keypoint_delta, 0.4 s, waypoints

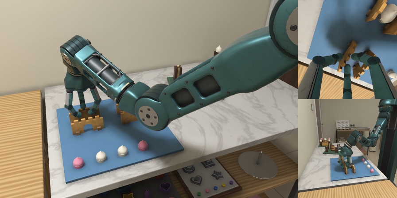R -215 459 682, 0 100 0, 36 0 -93, 27, tips 0 -22 152, 18 10 152, -19 11 152. Base. Camera 514, 0 52 85, 100 0 0

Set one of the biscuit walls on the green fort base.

R500512500499499504502499496t500500501i502501501m500500501 B500500500
